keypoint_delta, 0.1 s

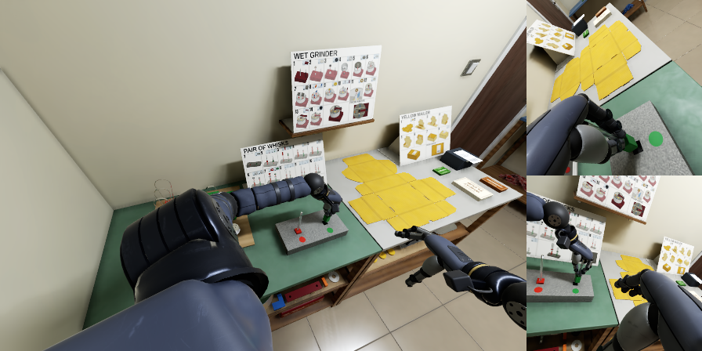R 361 491 240, -24 93 27, 19 -23 95, 96, tips 15 -12 123, 21 106 124, 4 106 125, -13 107 122, -28 104 102. L 268 660 510, 0 100 0, -91 0 -42, 0, tips 15 -40 125, 24 -53 125, 7 -56 126, -10 -41 59, -22 -40 54. Base. Head 61 42. Camera 770, 0 67 75, 100 0 0

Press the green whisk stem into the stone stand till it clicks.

R500500500t500500500 L497500500502501500503500496t499495498i499501500m500505498r500500500l500500500 B500500500
